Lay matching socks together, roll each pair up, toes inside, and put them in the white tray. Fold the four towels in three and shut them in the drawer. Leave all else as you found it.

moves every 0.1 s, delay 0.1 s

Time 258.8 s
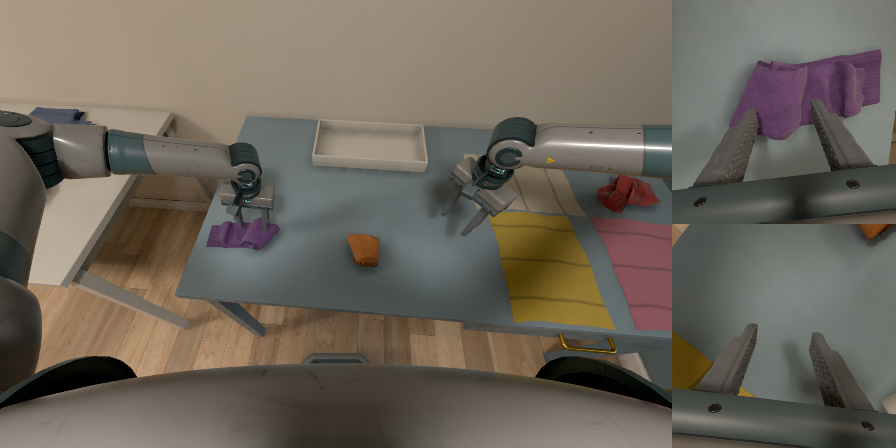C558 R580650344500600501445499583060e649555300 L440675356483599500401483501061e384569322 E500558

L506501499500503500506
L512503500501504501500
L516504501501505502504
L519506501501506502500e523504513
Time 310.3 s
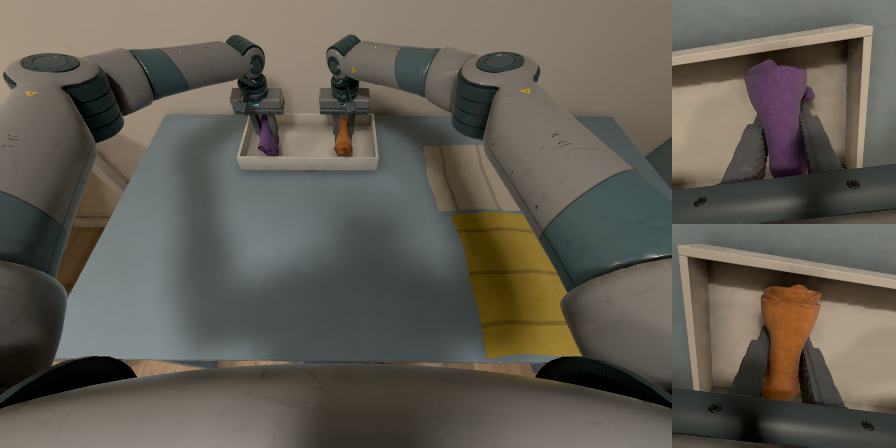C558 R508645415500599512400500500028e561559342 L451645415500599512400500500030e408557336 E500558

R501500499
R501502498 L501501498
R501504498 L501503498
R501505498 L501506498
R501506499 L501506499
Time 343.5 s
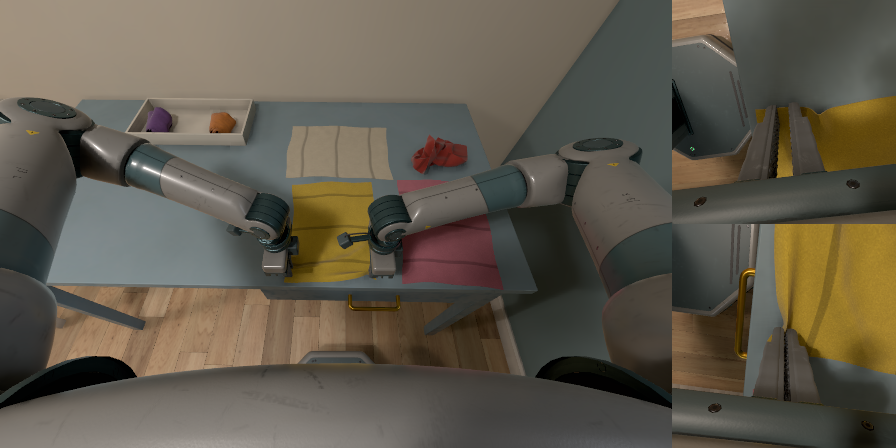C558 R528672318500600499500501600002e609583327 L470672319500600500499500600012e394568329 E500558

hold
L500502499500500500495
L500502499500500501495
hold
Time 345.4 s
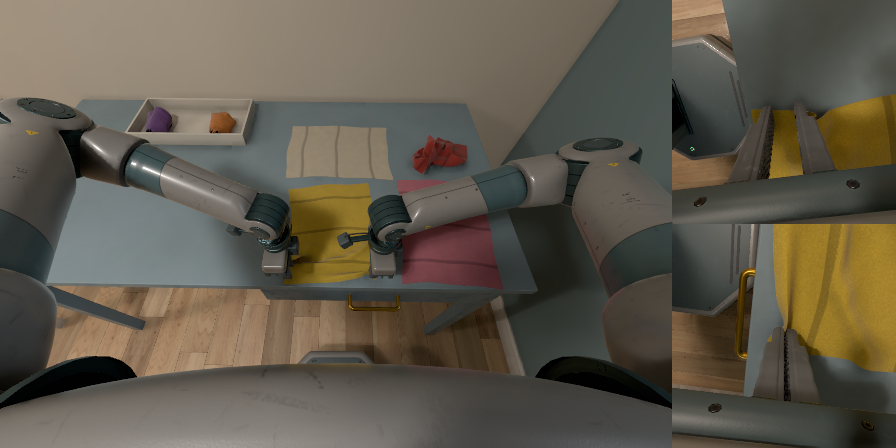C558 R528672318500600499500501600002e609583327 L470672319500600500500500600024e394568329 E500558

hold
L500501499
hold
hold
hold
hold
L500502499
hold
hold
L500501499
hold
hold
hold
hold
hold
L500502499
hold
L500501499
hold
hold
hold
hold
L500502499
hold
L500501499
hold
hold
hold
hold
L500502499
hold
L500501499
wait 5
L500502499
hold
L500501499
hold
hold
hold
hold
L500502499
hold
L500501499
hold
L500501499500500500508
hold
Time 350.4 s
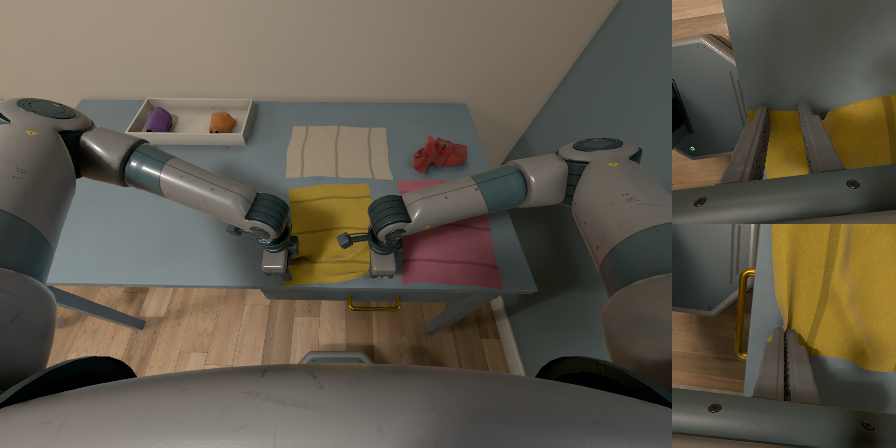C558 R528672318500600499500501600002e609583327 L470672319500600500500500600032e394568329 E500558

hold
hold
L500502499
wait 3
L500499499
L500497499500500501503
L501494498
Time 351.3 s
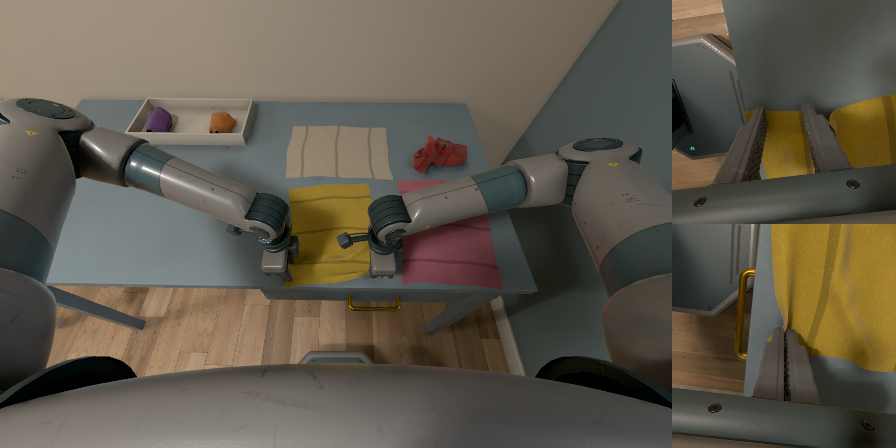C558 R528672318500600499500501600002e609583327 L470672319500600500500500600040e394568329 E500558

L502491498500500501506
L502488498
L503488498500500500505
L502489498
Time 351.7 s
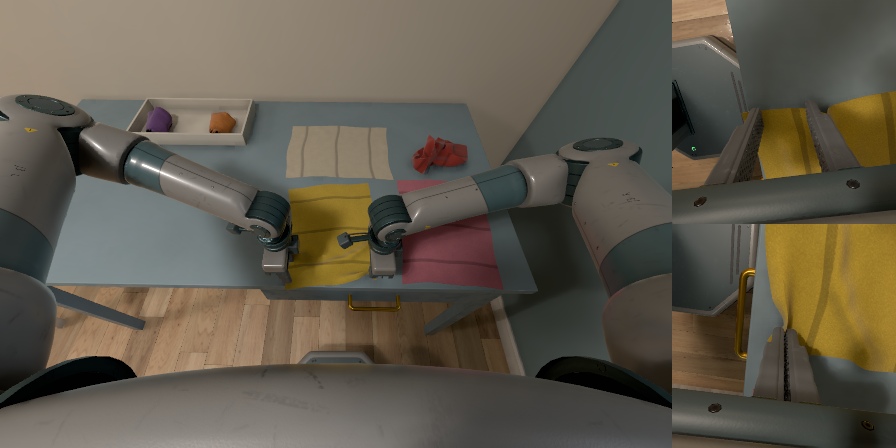C558 R528672318500600499500501600002e609583327 L471670319499600500500500600049e395567329 E500558

L502492498
hold
hold
hold
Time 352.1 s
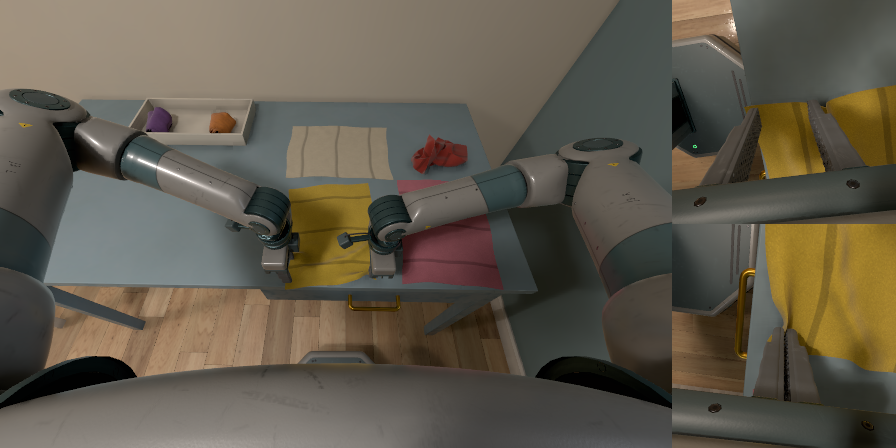C558 R528672318500600499500501600002e609583327 L471667318500600500499500600054e395565329 E500558

L501501498500500500497
L502504496500500500493
L503508494
L504511493499500500500
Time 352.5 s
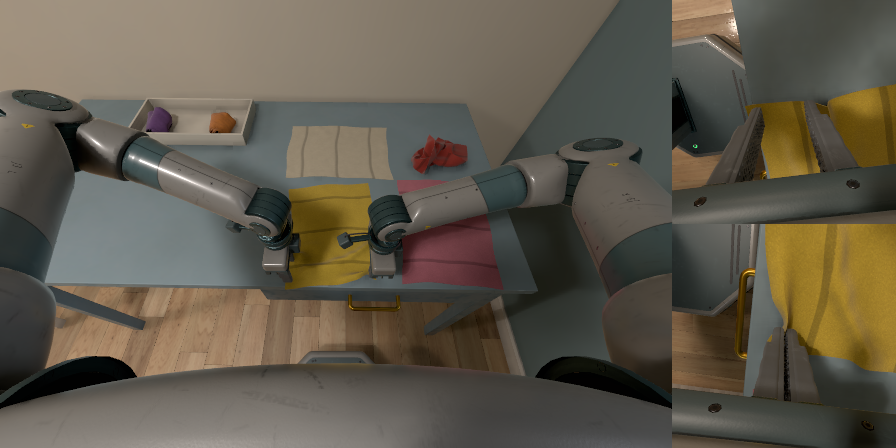C558 R528672318500600499500501600002e609583327 L472667318500600500499500600047e395566330 E500558

L504511493
L504509495
L502505496
L501502498500500499497
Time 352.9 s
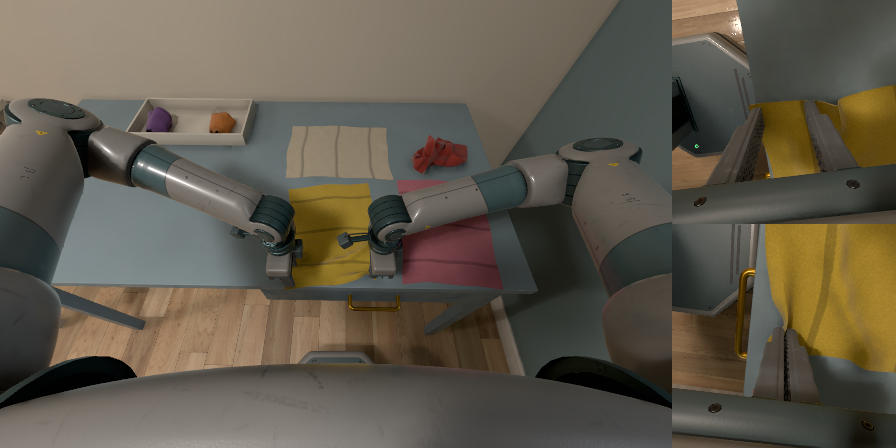C558 R528672318500600499500501600002e609583327 L473671316499600499499501600047e397569330 E500558

hold
hold
hold
hold
hold
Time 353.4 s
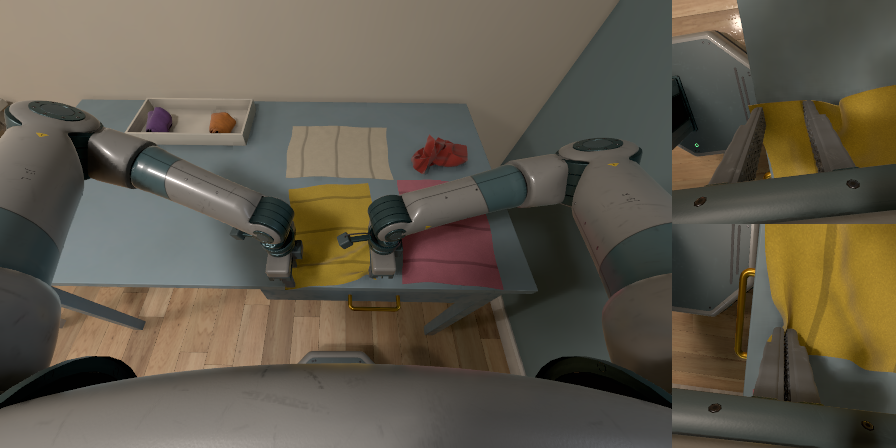C558 R528672318500600499500501600002e609583327 L473671316500600499499501600044e396570329 E500558

L500500499
L500501499
L500503499
L500503499
L500504499
hold
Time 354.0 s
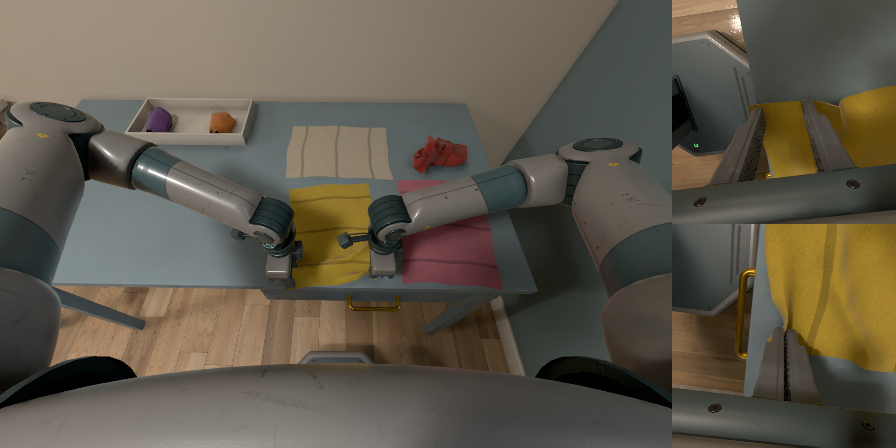C558 R528672318500600499500501600002e609583327 L473672316500600499499501600044e396570329 E500558

L500503499
L500502499
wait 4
L500502499500500500495
hold
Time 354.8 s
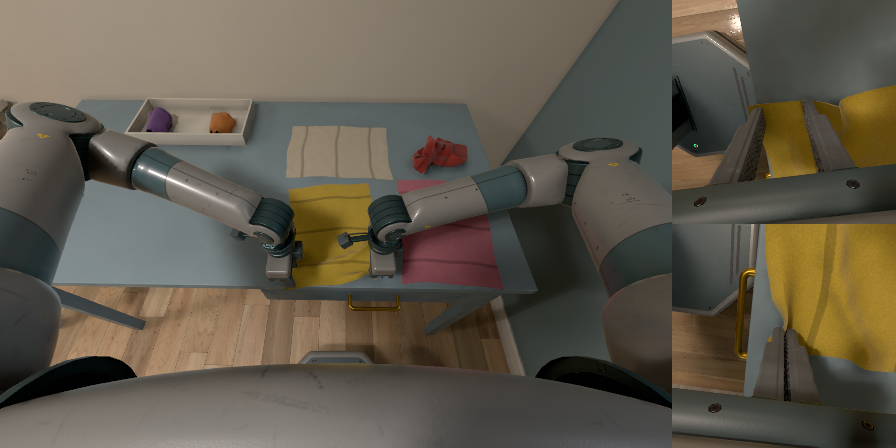C558 R528672318500600499500501600002e609583327 L473672316500600499499501600043e396570329 E500558

L500502499
hold
L500502500499500500494
hold
hold
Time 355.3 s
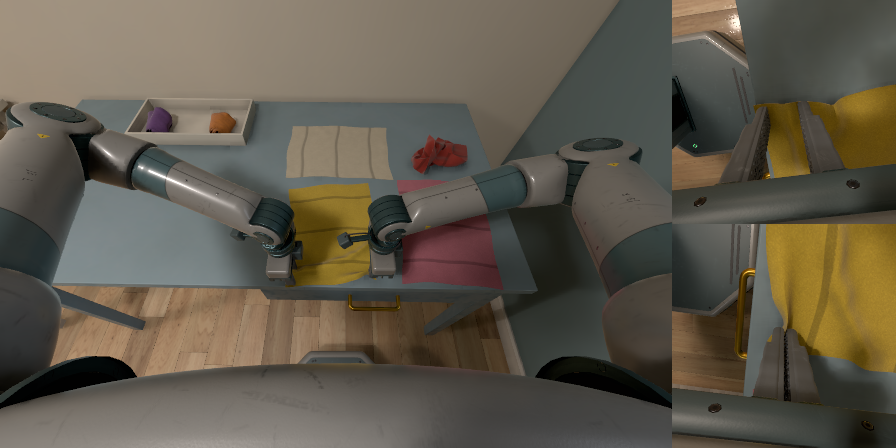C558 R528672318500600499500501600002e609583327 L473672316500600500500500600033e396570329 E500558

hold
L500502500500500501495
hold
L500501500
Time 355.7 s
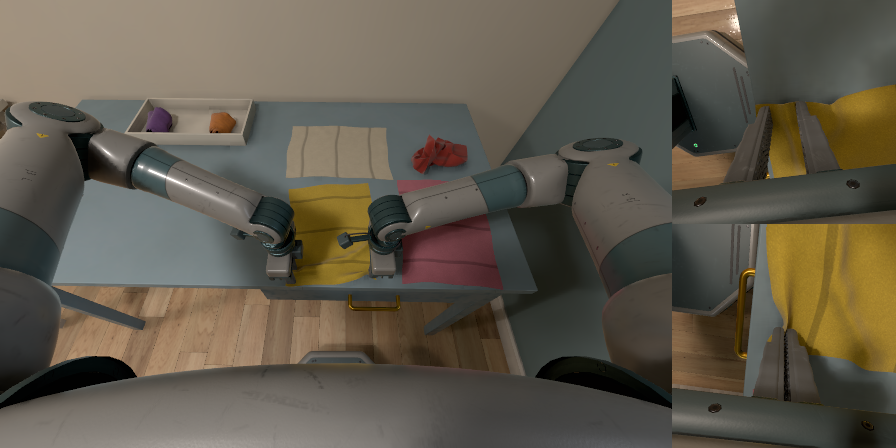C558 R528672318500600499500501600002e609583327 L473672316500600499499501600028e396570329 E500558

L500502500
hold
hold
L500502500500500500494
hold
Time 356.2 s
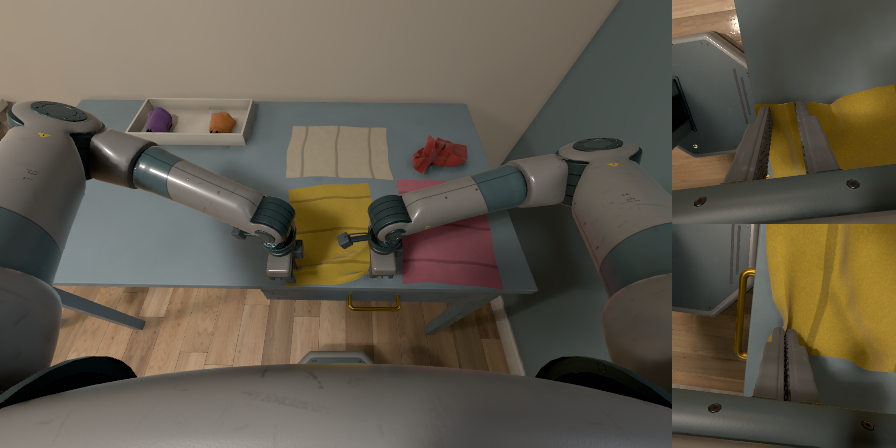C558 R528672318500600499500501600002e609583327 L473672317500600499499501600028e397570330 E500558

hold
hold
L500502499500500500495
L500502500
L500502500499500500497
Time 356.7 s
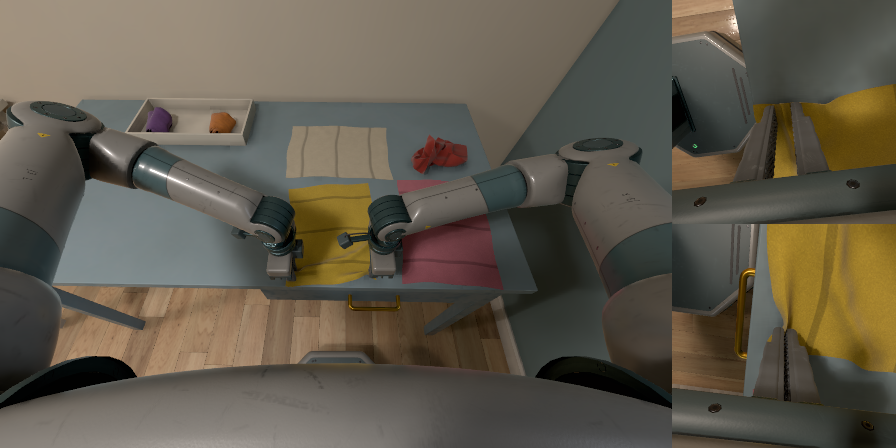C558 R528672318500600499500501600002e609583327 L473672317500600500499500600017e397570330 E500558

L500502500499500500492
L500501499500500500497
L500502500
L500502500500500500497
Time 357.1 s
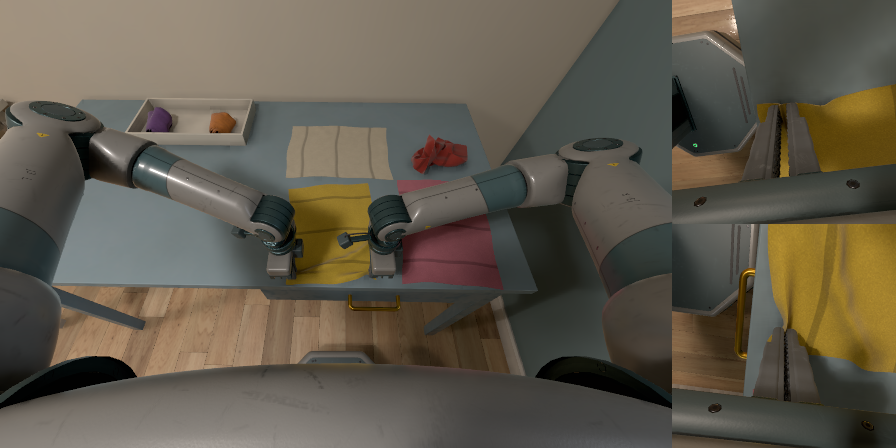C558 R528672318500600499500501600002e609583327 L473672317500600499499501600011e397570329 E500558

hold
L500502500500500500497
hold
hold
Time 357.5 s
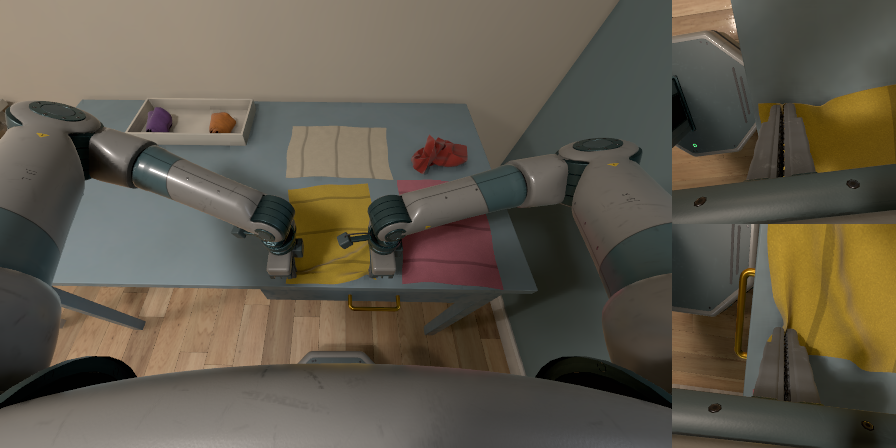C558 R528672318500600499500501600002e609583327 L473672317500600499499501600003e397570329 E500558

L500502501
hold
L500502501500500501490
hold
hold
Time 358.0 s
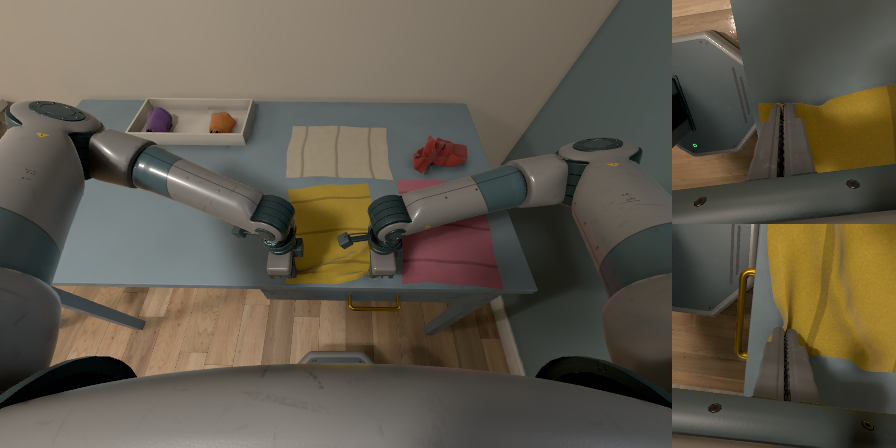C558 R528672318500600499500501600002e609583327 L473672318500600499499501600003e397570330 E500558

L500502500500500500500
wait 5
R500497500 L500498501
R500492502498499500500 L500494502499499500500
R500485506497499500500 L500489504497499500500
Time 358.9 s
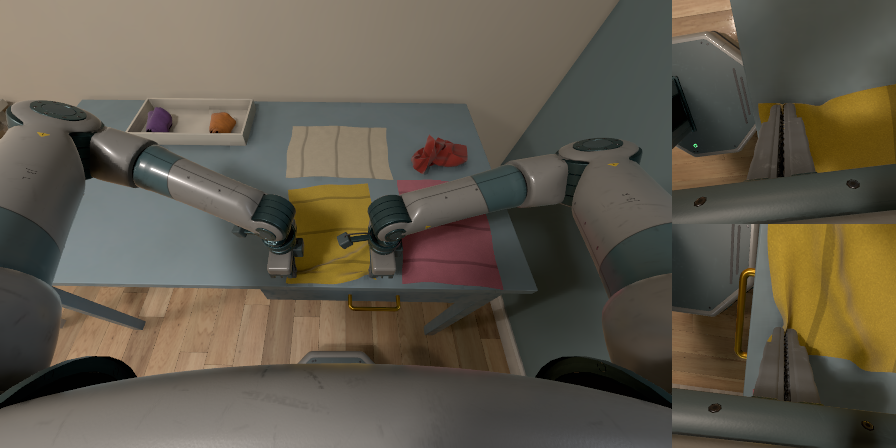C558 R528672318500600499500501600002e609583327 L473672318500600499499501600003e397570330 E500558

R501480510496499500500 L500485506496499500500
R501478513495499500500 L500483508495499500500
R501478515494498500500 L500483509494499500500
R501478516492498500500 L500483511493499500500
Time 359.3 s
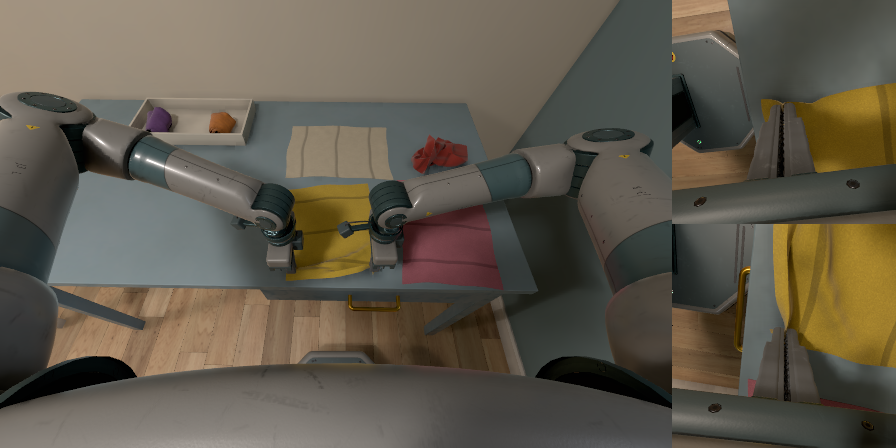C558 R528666321500600495499505600002e610578328 L473668319500600495498505600003e396566330 E500558

R501479517492498500500 L500484511492498500500
R501480518491498500500 L500485512491498499500
R501481519492498500500 L501486512491498499500
R501483520492498499500 L501487513492499500500
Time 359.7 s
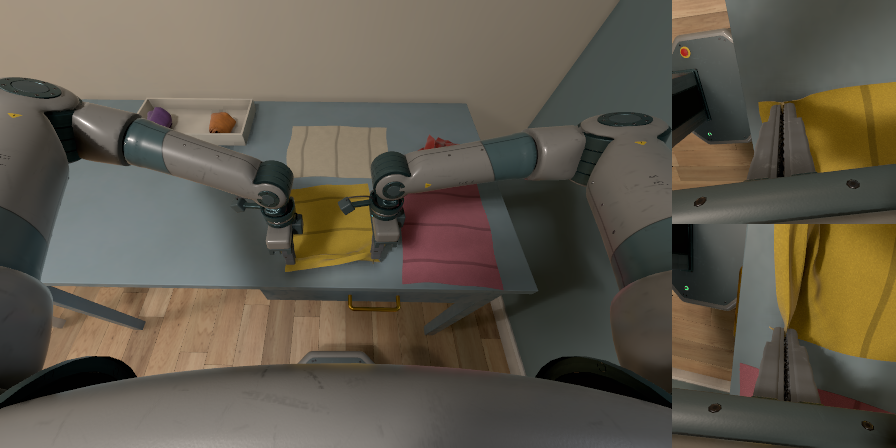C558 R528660327500599486497514599002e610573329 L473663323500599486497514599003e395562330 E500558

R501485521492499499500 L501489514492499500500
R501489522491499499500 L501491515491498500500
R502494522490499500500 L500495516490498499500
R501499523489498500500 L500499515489498499500
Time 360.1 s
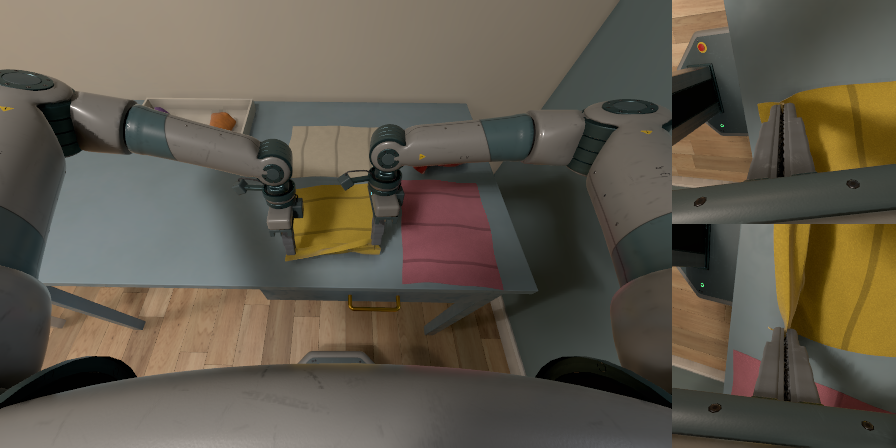C558 R529655334502597476495524597002e608569331 L473659328501597476495524597003e396560331 E500558

R501504523489498500500 L500502515489498499500
R501508522489498499500 L500505515489498500500
R502511521490498499500 L500508514490498500500
R502512520490498499500 L501509513489499499500
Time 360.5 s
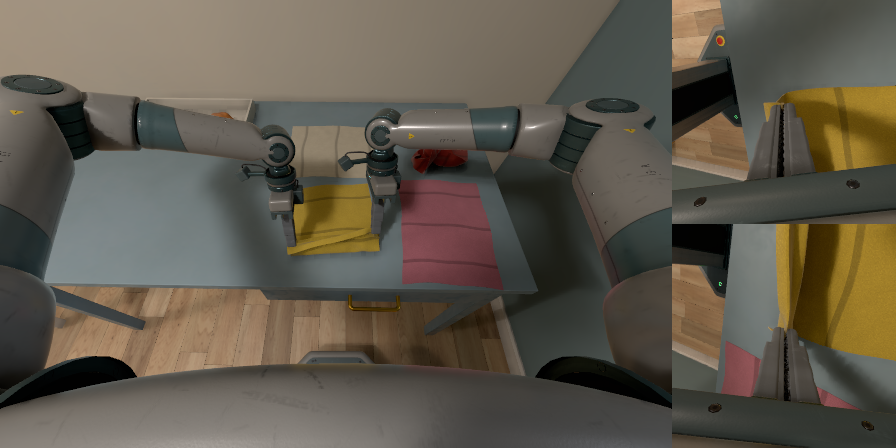C558 R529655342502593463493537593002e603571333 L473659334503593464493536593003e398562331 E500558

R502513520490498499500 L500510512489499499500e518515505
R502515518490498499500 L500511512490499499500
R501517517491498499500 L500512511492498500500
R502519515493499499500 L500513510493498500500
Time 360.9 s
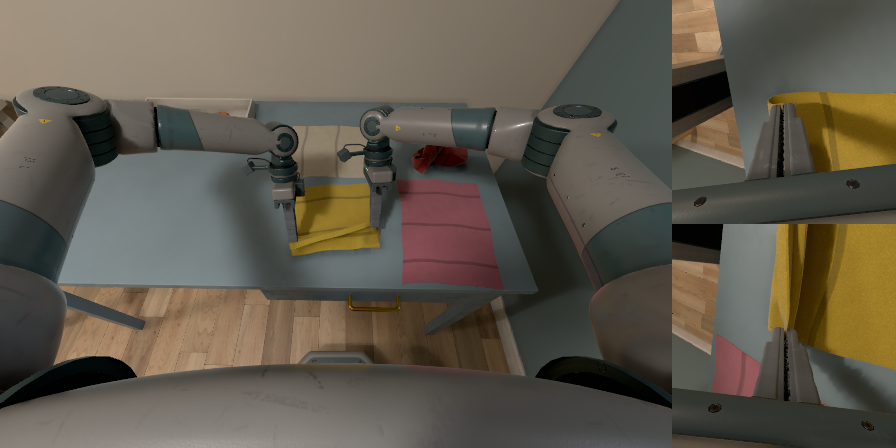C558 R529660349504587451491550586002e591576335 L474663339505587451492549587003e404568333 E500558

R502520514494499499500 L500514508493499500500
R502519510495499499500 L499513506495499500500
R501515506 L500510504496500500500
R501509502498499499500 L499506501498500500500
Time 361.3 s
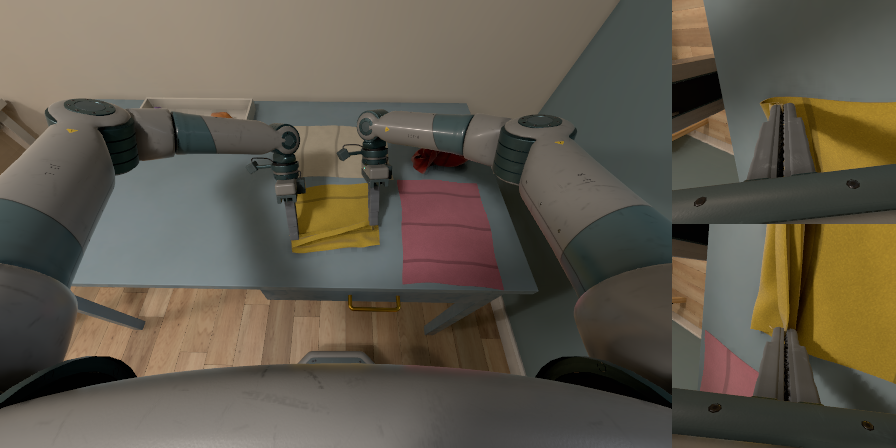C558 R530666353505583444491556582002e584580336 L474667342506583445491555583003e408572333 E500558

hold
hold
hold
hold
